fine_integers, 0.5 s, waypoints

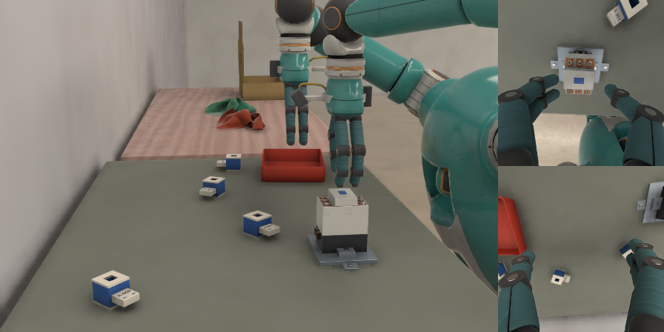R 439 10 1008, 0 0 -100, 0 100 0, 126, tips 0 -75 146, 12 74 147, -12 74 147. L 382 233 986, 0 1 -100, 5 -100 -1, 63, tips 0 42 146, 12 -38 147, -12 -38 147. Base. Camera 543 1149 1237, -1 -97 -26, -100 2 -1
43921,1024,100793,0,31407,12,12610,0,-7488,14559,1152,7362,14675,-1151,7362,14675,38238,23304,98606,-31334,-828,-8,6326,0,4221,14589,1152,-3815,14652,-1151,-3815,14652,0,0,0

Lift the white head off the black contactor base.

43924,1027,100787,1,31410,16,12610,0,-7487,14559,1151,7360,14675,-1152,7360,14675,38151,23606,92363,-31334,-832,4,6560,0,4202,14491,1152,-4052,14627,-1152,-4053,14627,-6,-17,0
